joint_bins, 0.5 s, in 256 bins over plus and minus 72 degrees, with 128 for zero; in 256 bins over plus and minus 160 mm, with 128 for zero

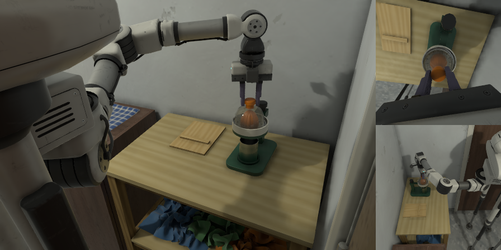R joints -36 109 86 94 71 92 93, 751 -118 231, 1 -1 -100, 48 -88 1, 32. Torso joints 627. Base. Camera 43 -417 593, 69 53 -50, 58 -81 -7

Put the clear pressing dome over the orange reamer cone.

128 128 128 129 128 128 128 110 128 128 128 128
